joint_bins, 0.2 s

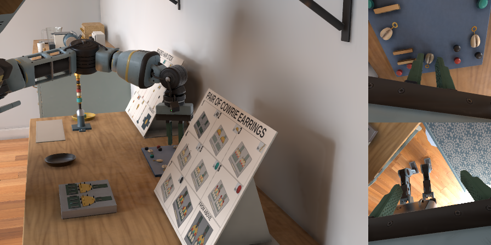R joints 149 52 -76 134 -50 102 -90, 289 -198 252, 0 0 -100, 0 -100 0, 110. L joints 138 63 -121 75 -78 78 102, 542 522 33, 0 0 -100, -100 -6 0, 23. Torso joints 376. Base. Camera 982 -1059 530, -24 94 -26, 97 25 -2

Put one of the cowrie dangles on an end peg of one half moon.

128 128 128 128 128 128 128 255 125 128 128 127 128 125 127 53 128 128 128 128
